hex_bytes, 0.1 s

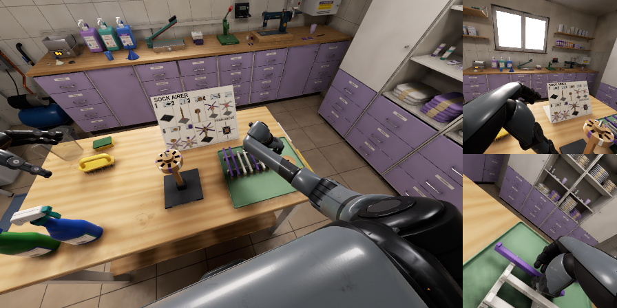R 208 663 537, -1 100 0, 96 1 27, 16, tips 17 31 124, 25 63 124, 6 63 125, -13 41 66. L -480 338 269, 63 72 30, 27 16 -95, 96, tips 17 13 122, 29 -106 123, 6 -107 125, -18 -107 121. Base. Head -20 52. Camera 716, 0 78 62, 100 0 0

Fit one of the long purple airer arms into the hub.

7FD803805800800800D60800800800800800800800800800800800800800800800800800800000800800800800800800800800800800800800800800800800800
